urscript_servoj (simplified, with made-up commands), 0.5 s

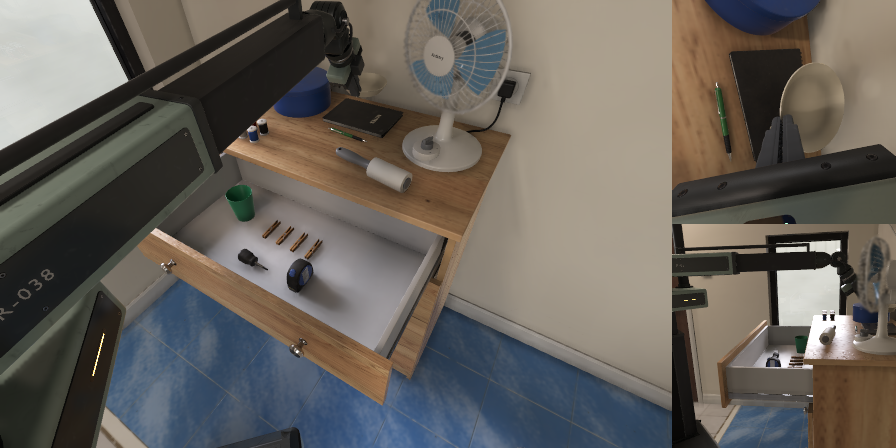R joints -54 327 -2 -55 94, 639 798 299, 36 44 -82, 53 63 57, 2. Torso joints 779. Camera 395 -87 724, 13 68 -72, 97 -23 -4
servoj([-0.9423, 0.327, -0.0366, -0.9677, 1.6489])
rq_move(250)
set_torso([0.779])

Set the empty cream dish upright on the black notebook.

rq_move(255)
set_torso([0.724])
